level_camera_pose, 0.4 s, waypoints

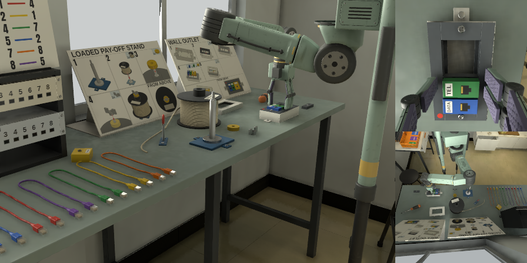R 314 407 1627, 0 100 0, 78 0 -63, 64. Base. Camera 464, 0 31 95, 100 -1 0
R579602657500600500578500437064 B500500500

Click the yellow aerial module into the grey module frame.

R578599657500600500578500437068
